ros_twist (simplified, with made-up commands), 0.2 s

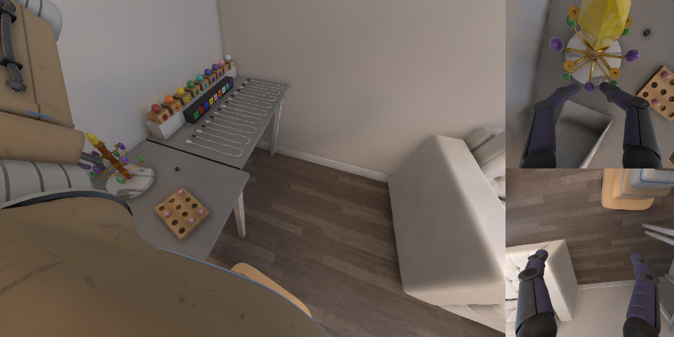R 340 -374 302, 0 0 -100, 0 100 0, 126, tips 0 -74 146, 0 74 147. L 113 672 169, 22 13 -97, 51 -86 0, 30, tips 0 24 146, 0 -23 146. Base. Head 32 50. Camera 86 42 586, 54 34 -77, 53 -85 0

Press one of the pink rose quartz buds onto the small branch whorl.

right_twist: {linear: {x: 0.000, y: 0.000, z: 0.000}, angular: {x: 0.00, y: 0.00, z: 0.00}}
right_gripper: {position: 0.126}
right_thumb: {thumb_x: 0.000, thumb_y: 0.000, thumb_z: 0.000}
right_index: {index_x: 0.000, index_y: 0.000, index_z: 0.000}
left_twist: {linear: {x: -0.028, y: -0.026, z: 0.060}, angular: {x: -0.07, y: 0.04, z: 0.57}}
left_gripper: {position: 0.030}
left_thumb: {thumb_x: 0.000, thumb_y: 0.000, thumb_z: 0.000}
left_index: {index_x: 0.000, index_y: 0.000, index_z: 0.000}
cmd_vel: {linear: {x: 0.000, y: 0.000}, angular: {z: 0.00}}
head: {pan: 0.00, tilt: 0.00}
